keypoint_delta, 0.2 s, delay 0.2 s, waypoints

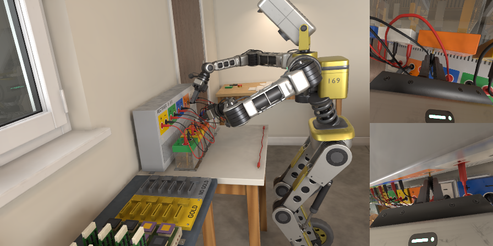R 6 366 1642, -51 83 -25, 26 42 87, 11. L 45 432 1495, -68 42 61, -67 0 -74, 11. Base. Camera 579, -3 29 96, 99 11 0

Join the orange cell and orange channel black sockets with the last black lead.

R490500503501505509496496491 L500512500507501508493501492 B500500500
